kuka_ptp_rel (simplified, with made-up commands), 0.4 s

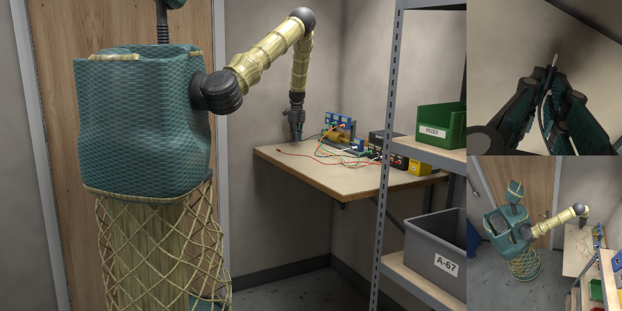R joints 124 20 14 90 -37 -41 -36, 818 -292 49, 0 0 -100, 84 -55 0, 10. Torso joints 690. Base. Camera -1252 -855 564, 88 39 -28, 41 -91 -2

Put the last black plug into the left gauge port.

PTP_REL {A1 3.53, A2 -2.70, A3 -3.87, A4 -0.50, A5 8.15, A6 -1.49, A7 20.05}
GRIP(0.2)
